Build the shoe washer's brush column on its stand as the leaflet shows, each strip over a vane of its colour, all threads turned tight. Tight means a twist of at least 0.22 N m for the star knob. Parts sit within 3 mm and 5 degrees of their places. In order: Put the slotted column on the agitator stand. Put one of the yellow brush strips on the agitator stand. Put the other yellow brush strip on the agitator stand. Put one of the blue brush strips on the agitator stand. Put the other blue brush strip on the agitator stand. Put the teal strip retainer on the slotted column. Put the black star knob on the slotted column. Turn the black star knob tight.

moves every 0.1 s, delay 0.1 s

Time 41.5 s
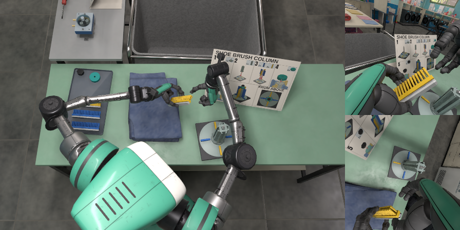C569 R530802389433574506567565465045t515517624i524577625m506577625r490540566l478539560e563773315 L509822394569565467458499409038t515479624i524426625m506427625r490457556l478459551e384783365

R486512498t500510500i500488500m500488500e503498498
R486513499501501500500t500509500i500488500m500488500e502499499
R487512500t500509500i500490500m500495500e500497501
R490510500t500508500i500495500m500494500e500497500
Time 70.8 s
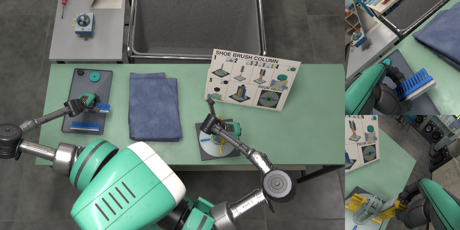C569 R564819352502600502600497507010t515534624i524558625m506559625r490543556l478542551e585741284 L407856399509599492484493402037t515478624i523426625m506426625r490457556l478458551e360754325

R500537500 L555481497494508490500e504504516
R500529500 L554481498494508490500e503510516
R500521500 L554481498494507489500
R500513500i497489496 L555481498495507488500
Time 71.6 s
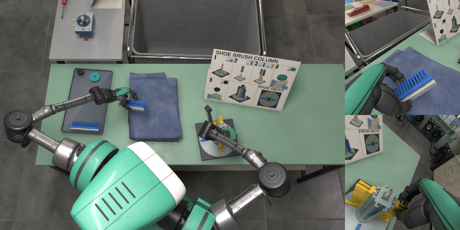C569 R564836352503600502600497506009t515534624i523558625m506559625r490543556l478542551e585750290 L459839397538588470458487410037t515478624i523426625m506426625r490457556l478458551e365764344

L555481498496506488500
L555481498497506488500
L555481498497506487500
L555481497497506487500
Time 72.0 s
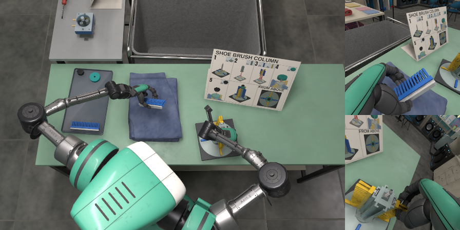C569 R564836352503600502600497506009t515534624i523558625m506559625r490543556l478542551e585750290 L483831396549578461447491415037t515478624i523426625m506426625r490457556l478458551e373774355

L554482498497505488500
L548484498498504489500
L541486499498503490500e523513518
L529490499499503493500
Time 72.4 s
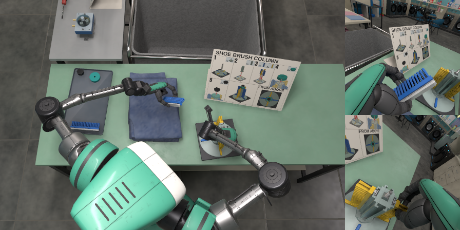C569 R564836352503600502600497506009t515534624i523558625m506559625r490543556l478542551e585750290 L505824395558567454441497420037t515478624i523426625m506426625r490457556l478458551e384782365

L519493499499502495500
L509496500
L502499500
hold
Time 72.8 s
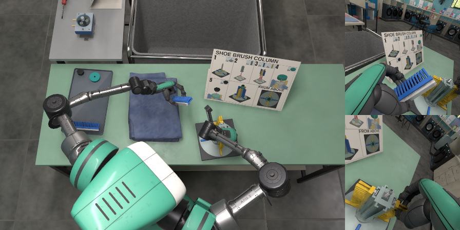C569 R564836352503600502600497506009t515534624i523558625m506559625r490543556l478542551e585750290 L510822395560564452439498421037t515478624i523426625m506426625r490457556l478458551e388784367

hold
R500501500t502516495i499491497m500492497
R500500500t501506499i500497499m500497499
R500497500t500499500i500501500m500501500
R500493500t500499500m500501500
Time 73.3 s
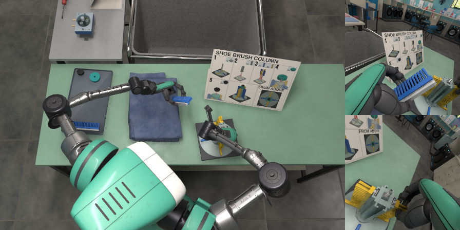C569 R564836352502600502600497506012t515532624i523559625m506559625r490543556l478542551e585750290 L510822395560564453439499421037t515478624i523426625m506426625r490457556l478458551e388784367

R500486500t500499500i500502500m500502500e500492496
R499480500500499501500t500498500i500502500m500502500e500489494
R497477502501495501500t500495500i500507500m500506500r500499501l500499501e502488490
R495477504502490502500t500489500i500512500m500511500r500499502l500500503e503488487
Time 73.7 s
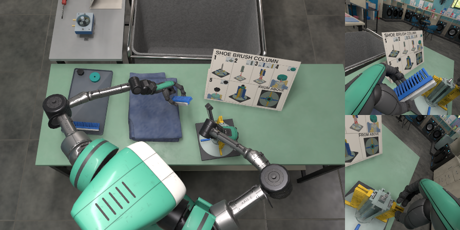C569 R564828353502600503600498509017t514530624i523562625m506563625r490543556l478542551e586746287 L510822395560564453439499421037t515478624i523426625m506426625r490457556l478458551e388784367

R492480507503483503500t501485500i500516500m500516500r500499505l500499504
R489483509505477504500i500513500m500513500r500499504l501498506
R486486511506473505500r500499506 Lt501473492m500513496
R485488512507470505500t500497500r500499505l501499502
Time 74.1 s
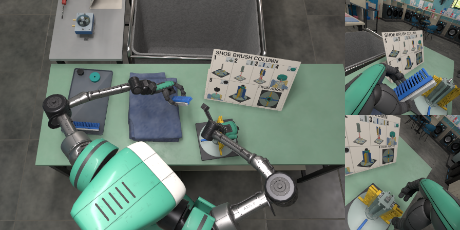C569 R560821356496600507594502535046t515516624i523577625m506578625r490541560l478540556e588744282 L510822395560564453439499421037t515478624i523426625m506426625r490457556l478458551e388784367

R485488512509469504500r500499505l500500502e510504475
R485489512510469504500i501501500r500500502e510504474
R484489513511469504500r500500502e509507476
R484489513512469503500e509509477
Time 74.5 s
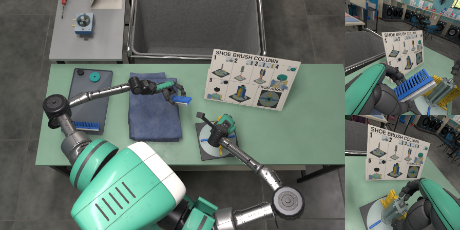C569 R553817362485598514569500573050t515514624i524579625m506579625r490540565l478540559e592745272 L510822395560564453439499421037t514479624i523426625m507426625r490457556l478458551e388784367

R484489513513470502500
R485489513513470502500l501499501
R485489513514470502500
R485489513515471501500e502504494
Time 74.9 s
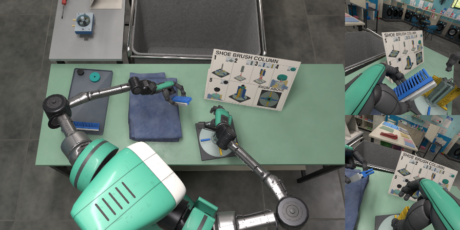C569 R545812368474594522530486594050t515514624i524579625m506579625r490540566l478539559e595749264 L510822395560564453439499421037t514479624i523426625m507426625r490457556l478458551e388784367

R485490513516471500500e499497501
R484490512516472500500e495488508
R486491512515477500500e486469517
R490492512514482500500e477456524
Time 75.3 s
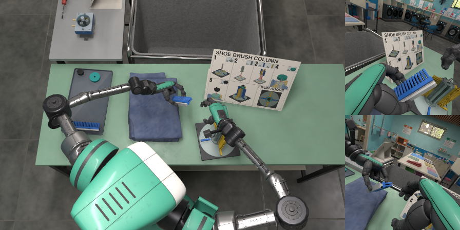C569 R538808373464589529489465593050t515514624i524579625m506579625r490540567l479539560e594748264 L510822395560564453439499421037t514479624i523426625m507426625r490457556l478458551e388784367

R492492510512483499500e479467523 Lt503473492i499514497
R490492509514480498500e490491519
R487492510516476498500e499510518
R487491510517477498500e503520517
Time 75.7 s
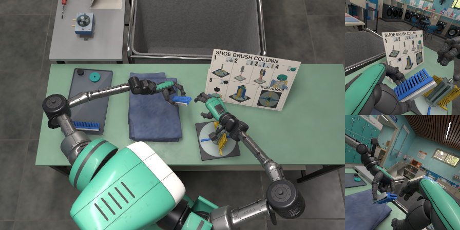C569 R532803379455582536459446573050t515514624i524579625m506579625r490540567l479539560e587737276 L510822395560564453439499421037t515479624i524426625m507426625r490457556l478458551e388784367

R488493509515480497500e504522515
R491494507512485498500e503518512 L500499500
R494495505508490499500e502513508
R496498502504495500500e501507504
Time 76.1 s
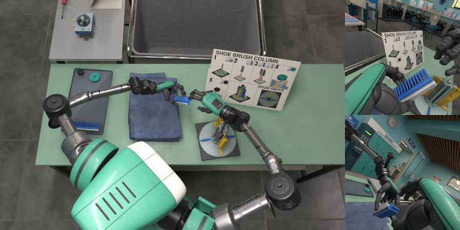C569 R529801382450578538443437553050t515514624i524579625m506579625r490540567l479539560e588743280 L510822395560564453439499421037t515479624i524426625m507426625r490457556l478458551e388784367

hold
hold
hold
R498503502t500505500i500495500m500496500 Lt504473492m499512496
R496508504501501499500t500510500i500490500m500490500e502510503
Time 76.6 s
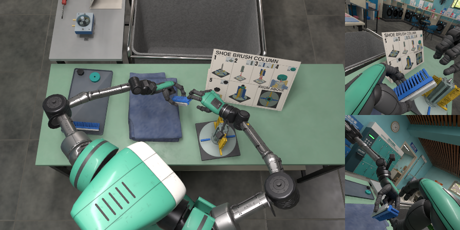C569 R528801382449577539441436550050t515514624i524579625m506579625r490540567l479539560e588745282 L510822395560564453439499421037t515479624i524426625m507426625r490457556l478458551e388784367

R493513506t500512500i500488500m500488500e503516505
R492516507500502499500t500511500i500488500m500488500e501515508
R491515508t500510500i500488500m500488500e499513510
R491515507t500510500i500494500m500493500
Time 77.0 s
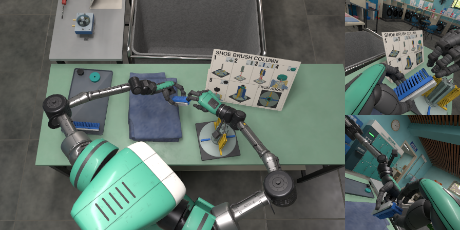C569 R525807385450577540441437550024t515527625i524566626m506566625r490540567l479539560e588751285 L510822395560564453439499421038t516479624i524426625m506426625r490457556l478458551e388784367

R493512505t500504500i499494500m500495500
R495508504t500504500i499499500m500496500
R497504502t500505498i499495499m500496499r500500499
Rt502518493i499491496m500492495r500500497l500500498
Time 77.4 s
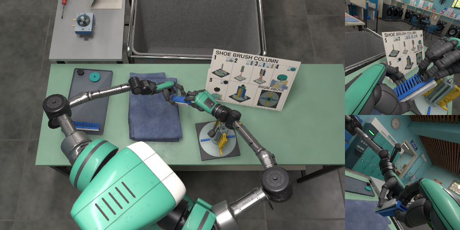C569 R522811387451577540441436550013t515532625i524561626m506560626r490540567l479539560e588754287 L510823395560564453439498421038t516479624i523426625m506426625r490457556l478458551e388784367

Rt503528488i498486494m499487493l501500497
Rt503525490i498488495m499489494r500500497
Rt503527489i497486495m499487494r500500497l501501497
Rt504528487i497485494m500486493r500500497
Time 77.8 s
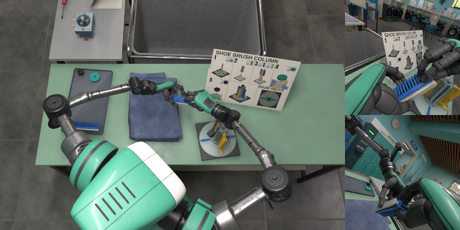C569 R522811388451577540442436550010t515534624i524560625m506559625r490540563l479539557e588754288 L510822395560564453439499421038t516479624i523426625m506426625r490457556l478458551e388784367

Rt504528488m500486494r500500497l500500498
Rr500500497l500500498
Rt503526489i498485495m499487494l500500498
Rt503525489i498486495r500501497l500501498
Rt502523491i498487496m499488495l500501498 Lt502479495i499511498m500509498
Rt502522492i498488496m498489495 Lt501493499i500504500m500503500
Rt502520492i498489496r500501499l500501499 Lt500501500i500499500m500499500
Rt502519493m499490496l500501499 L500499500501500499500t500501500i500499500m500499500
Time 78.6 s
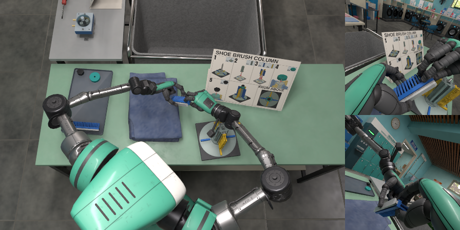C569 R522811388451577540442436550010t515534624i524560626m506559625r490541557l479541552e588754288 L510822395560564453439499421039t515480624i524425626m506425625r490457556l478458551e388784367

R500500500499501500500t502519493i498490496m500491496r499501499 Lt500501500i500498500m500498500
Rr499501499 L498497501500500500500t501502500i500498500m500498500
R501499500 L495495503t501506500i500494500m500495500r500501501l500501501
R505498504501503499500r500502499 L491492506t500510500i500492500m500492500r500501502l500500503
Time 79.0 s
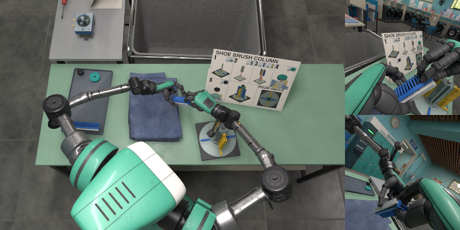C569 R522811388451577540442437552010t515534624i524560625m506559625r490542557l478542551e588754288 L510822395561564453439500421043t515482624i524423626m506423625r490457556l478458551e387784366

R511497508501507497500t502520492i498489496m499490495r500501499 L487490508500500501500t500508500i500494500m500494500r500502506l500501503
R520494514500513496500 L481492507500499502500t499504500i500498500m500497500r500501504l501502506
R529490519499519495500t502521492 L473495505501498504500r500501506
R538486519497524494500t502522492i498488496m500489495 L464503500501497507500r500501505l500500503
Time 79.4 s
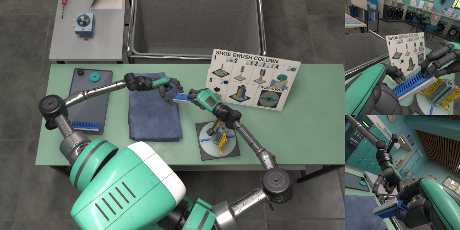C569 R529810393460579546447439559010t515534624i524560625m506559625r490543556l478542551e589754285 L503818398560566454440498420059t515490624i524416626m506417625r490459561l478460556e382780363

R545482516496527493500t502523491 L458511496502496509500l500500502
R548479508493527493500 L453517493502496511500r500500502
R546479500490524494500 L452520492502495511500r500500501
R535483494491517496500t502522492 L462517493502496509500l501500501
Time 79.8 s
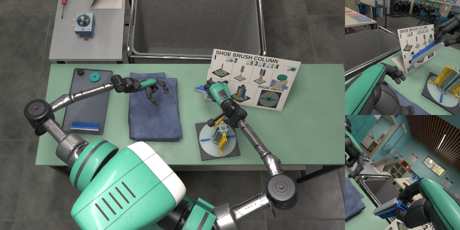C569 R549802398487586549469449580010t515534624i524559625m507559625r490543556l478542551e589744279 L484824397553575460446493416059t515490624i524417626m506417625r490460565l478461559e371771352

R522490491492511497500e486465494 L474511495502498506500
R517494490492507498500t502521492i498489496e483466496 L481508497501498505500
R517494490493506498500 L482508497501498505500
R517492491494507498500t502520493m498490495e480470497 L481508497501498505500
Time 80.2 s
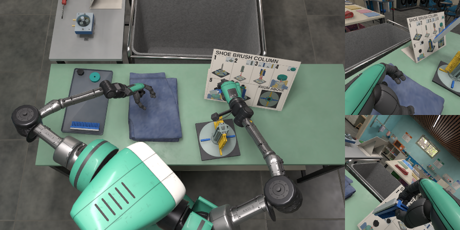C569 R559799394496591541480459589010t515534624i524559625m507559625r490543556l478542551e584733277 L473828395548580464450491414059t515490624i524417626m506417625r490460566l479461559e368767348

R518492485491507498500e495488489 L476511496502497506500
R519493476487506499500e514508478 L468514494502496508500
R518494468485505500500e523520472 L462517492503495509500
R517496464485503500500e521522474 L456519491504495510500
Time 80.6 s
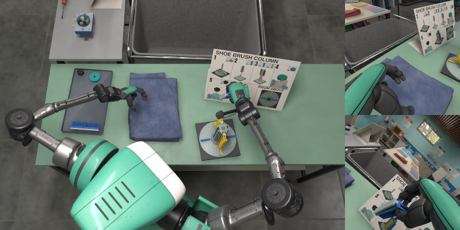C569 R568796385502597526489475596010t515534624i523559625m505559625r490543556l478542551e585730269 L459834393541586469456488411059t515490624i524417626m506417625r490460566l479461559e364759339

R513499463485500500500e518523476 L451522491504494511500
R508500467486498501500e514520481 L449522491504493511500
R505502473489498501500e510517486 L449523491504493511500e496484476
R503502481493498501500e507512490 L448523492505493511500e496490476
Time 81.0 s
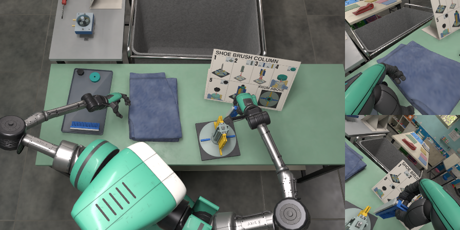C569 R572796371501600508489492599010t515534624i523559625m505559625r490543556l478542551e591737261 L441843390531592477465488407059t515490624i524417626m506417625r490460566l479461559e362752331

R502502488495499501500e504508495 L449524491505493511500
R501499495e502504498 L449523491505493511500
R500500498 L449523492506492510500
L449523492506492510500
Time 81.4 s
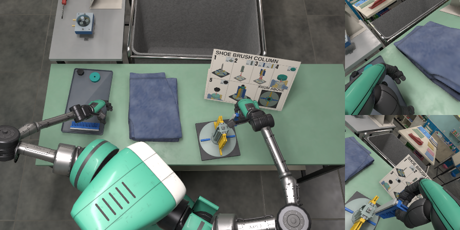C569 R573796365500600500488500599010t515534624i523559625m505559625r490543556l478542551e593741258 L415854386516598487479491403059t515490624i524417626m506417625r490460566l479461559e359751317

L450523492506493510500
L454520493506494510500
L461517493505494508500
L472512495503496506500
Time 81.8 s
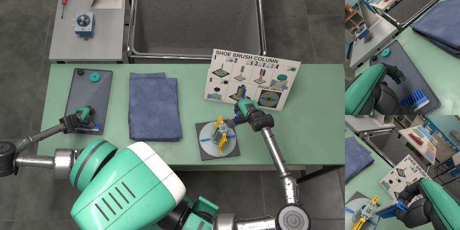C569 R573796365500600500488500599010t515534624i523559625m505559625r490543556l478542551e593741258 L394863382503600497490497401059t515490624i524417626m506417625r490460566l479461559e357758306

L483508497502497504500
L492504499
hold
hold
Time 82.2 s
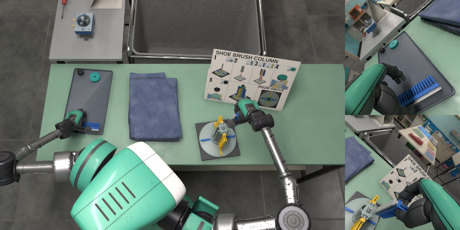C569 R573796365500600500488500599010t515534624i523559625m505559625r490543556l478542551e593741258 L387867381499600500494500400059t515490624i524417626m506417625r490460566l479461559e357760303

Rt501519493m500491496
L500500500t500497500i500502500m500502500
R500499500499500499500 L500505500t500494500m500503500
R501499500499501498500e500501503 L501510501t500498500m500502500
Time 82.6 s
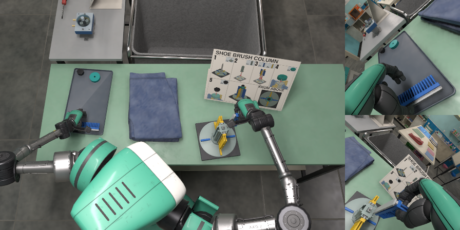C569 R573796365500600500488500599010t514534624i523559625m505559625r490543556l478542551e593740258 L387867381499600500494499400055t515488625i524418626m506418625r490460566l479461559e357761303

R500501500499502498500e501503502 L501515502500501500500t500494500i500503500m500503500
R500503500499502499500e502505502 L501517502t500501500i500501500m500499500
R500503500499501499500 L500515502m500499500
R501503500 L500511503t500503500i500499500m500499500
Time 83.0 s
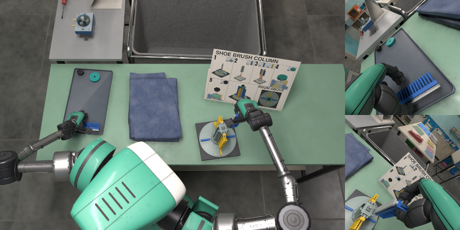C569 R573797365503600498490502600010t514534624i523559625m505559625r490543556l478542551e593742259 L387874382499600499493499400052t515486625i524420626m506419625r490460566l479461559e357767305

R500502500 L500506505
L500502508
L501501508
L501502506
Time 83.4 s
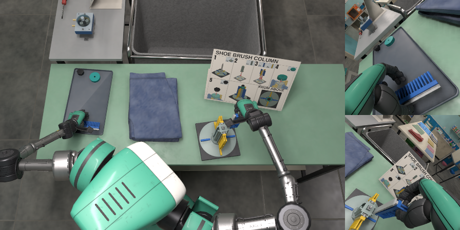C569 R573798365503600498490502599010t514534624i523559625m505559625r490543556l478542551e593742259 L387876385499600499493499400054t515488625i524419626m506419625r490460566l479461559e356768308

L500503501
R500499499 L499504498
L499505497
L500504498
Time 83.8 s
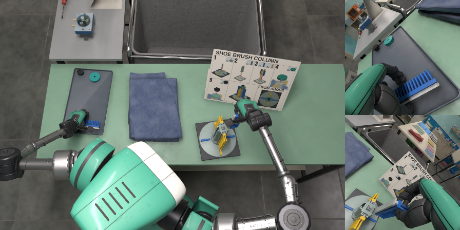C569 R573798365503600498490502599010t514534624i523559625m505559625r490543556l478542551e593742259 L387878385499600500493500400054t515488625i523419626m506419625r490460566l479461559e356770308

L500503498
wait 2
Lt501501500
Lt501497500i500503499m500503500
R499499501 Lt501491500i500508500m500508500
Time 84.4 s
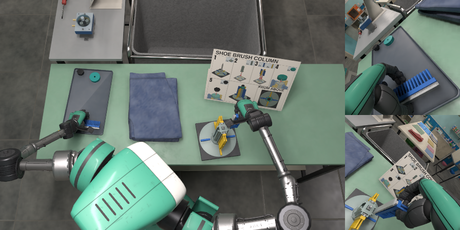C569 R573798364503600498490502599010t514534624i523559625m505559625r490543556l478542551e593742259 L387878385499600500493500400053t515487624i523419626m506419625r490460566l479461559e356770308

R499499501500501500500 Lt501489500i500512500m500512500
R499499501 L500503499500501501500t501487499i500505500m500505499r500500499l500500499
R499499501501501500500 Lt502473494i499511498m500510497r500500497l500500497
L499503500t503464489i499514496m500514495
